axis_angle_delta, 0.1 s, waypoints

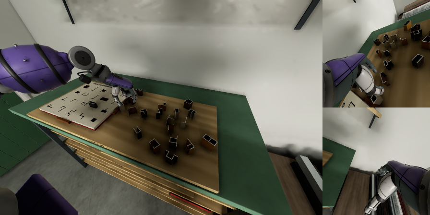R 370 -340 365, 0 0 -100, 97 -26 0, 96, tips 15 -12 123, 21 106 124, 4 106 125, -13 107 122. L 463 355 95, 0 0 -100, -78 63 0, 30, tips 15 -15 124, 15 -78 126, 6 -43 74, -11 -41 65. Base. Head 27 40. Camera 184 39 392, 68 35 -64, 45 -89 0

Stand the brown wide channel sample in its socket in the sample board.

right position: 0.0 0.0 0.0
left position: 0.4 -1.4 -1.4; rotation: 0.00 0.00 -1.00 4.0; thumb: 0.0 0.1 0.0; index: 0.0 -0.1 0.0; middle: 0.0 0.0 0.0; ring: 0.0 0.0 0.0
head: -0.5 -0.9
